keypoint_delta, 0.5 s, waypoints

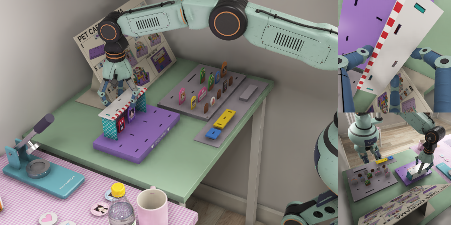R -189 878 1348, -1 100 -1, -87 0 50, 68, tips 0 -48 147, 33 20 146, -33 20 146. Base. Camera 981, -2 57 82, 100 4 0

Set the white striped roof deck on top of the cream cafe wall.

R500494500527501485473500515t500491499i516509500m485507500
